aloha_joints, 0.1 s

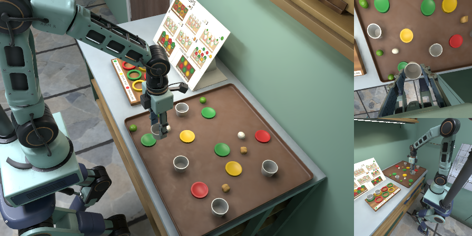R joints -6 5 -19 123 1 52 -18, 384 -81 135, 1 -1 -100, 7 -100 1, 49. Torso joints 289. Base. Camera 135 -652 918, 31 57 -76, 89 -45 4
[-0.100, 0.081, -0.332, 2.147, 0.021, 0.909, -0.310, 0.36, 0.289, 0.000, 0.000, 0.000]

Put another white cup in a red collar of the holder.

[-0.181, 0.078, -0.262, 2.152, 0.023, 0.906, -0.196, 0.32, 0.289, 0.000, 0.000, 0.000]
